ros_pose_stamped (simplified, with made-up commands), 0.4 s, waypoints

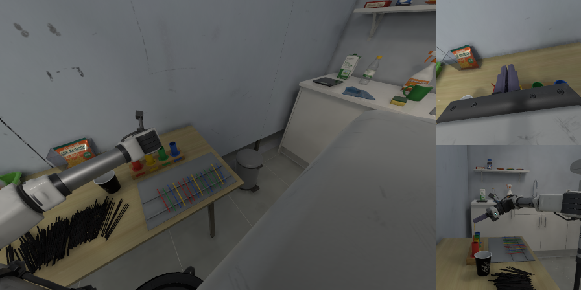R 836 -131 200, 91 -4 -42, -5 -100 -2, 3. Base. Camera 234 -56 570, 58 -50 -64, -66 -75 0
pose: {position: {x: 0.8365, y: -0.1308, z: 0.2003}, orientation: {x: 0.843, y: -0.028, z: 0.538, w: 0.007}}
gripper: {position: 0.0030}
base: {forward: 0.0000, left: 0.0000, turn_left: 0.000}

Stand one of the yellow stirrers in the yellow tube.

pose: {position: {x: 0.8365, y: -0.1309, z: 0.1534}, orientation: {x: 0.843, y: -0.028, z: 0.537, w: 0.007}}
gripper: {position: 0.0001}
base: {forward: -0.0002, left: 0.0001, turn_left: 0.000}
